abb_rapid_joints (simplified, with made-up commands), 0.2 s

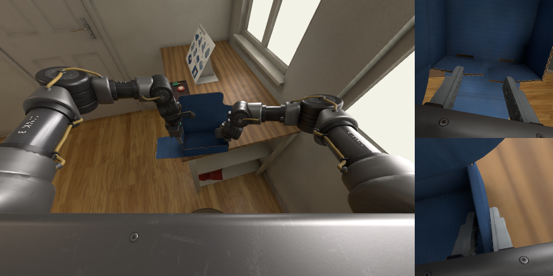R joints 73 17 -101 94 -61 -44 152, 571 -89 836, 49 6 -87, 12 -99 0, 18. L joints 85 21 -105 91 -69 -4 71, 527 137 881, 1 -9 -100, -100 -2 -1, 55. Torso joints 785. Base. Head 0 56. Camera 119 -1 1469, 56 0 -83, 0 -100 0
T_ROB_R: MoveAbsJ [73.0,16.6,-101.3,93.6,-60.8,-44.4,152.3], v10, fine, tool0;
T_ROB_R: g_MoveTo 17.7;
T_ROB_L: MoveAbsJ [85.3,20.7,-104.8,91.4,-68.7,-3.6,71.2], v10, fine, tool0;
T_ROB_L: g_MoveTo 55.0;
Set_torso [784.8];
Set_base [0.0,0.0,0.0];
Set_head [0.1,55.9];

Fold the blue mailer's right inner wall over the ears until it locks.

T_ROB_R: MoveAbsJ [73.1,16.4,-101.2,93.0,-60.6,-44.1,151.7], v20, fine, tool0;
T_ROB_R: g_MoveTo 17.2;
T_ROB_L: MoveAbsJ [84.5,20.4,-105.2,90.3,-68.4,-3.3,70.4], v30, fine, tool0;
T_ROB_L: g_MoveTo 55.8;
